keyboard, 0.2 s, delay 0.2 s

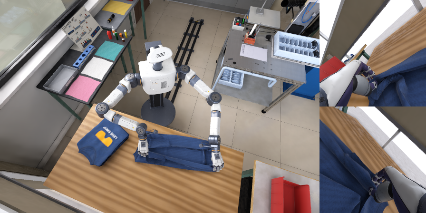R -115 1293 293, 1 99 -10, 7 -10 -99, 1, tips 16 43 122, 21 59 125, 4 59 124, -13 55 122, -28 57 109. L 404 1298 173, 11 91 -41, -3 42 91, 1, tips 16 -42 122, 21 -59 125, 3 -58 125, -13 -54 122, -27 -55 109. Base. Camera 1333, -1 88 48, 100 1 0

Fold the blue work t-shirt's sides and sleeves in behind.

R> w3 x1 thumb 0 -4 1 index 0 1 1 middle 1 1 1 ring 0 1 0 L> r1 z3 thumb -1 15 5 index 0 -8 2 middle 0 -5 1 ring 0 -6 0 little 0 -6 0
